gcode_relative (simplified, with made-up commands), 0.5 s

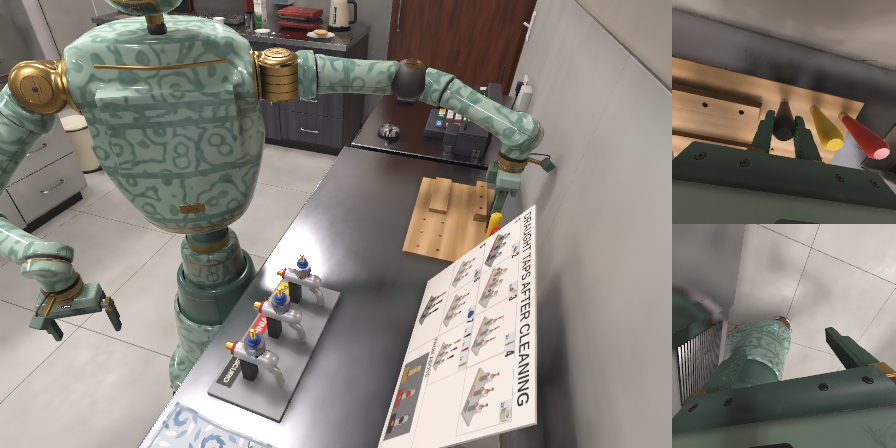R 327 -250 822, 0 0 -100, 0 -100 0, 110. L 295 751 987, 0 0 -100, 85 -52 0, 26. Base. Camera 987 142 1561, -76 20 -61, 24 97 2

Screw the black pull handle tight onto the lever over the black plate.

T2 G91 G1 X-0.3 Y0.0 Z23.9 A0.0 B0.0 C0.0 S16.1
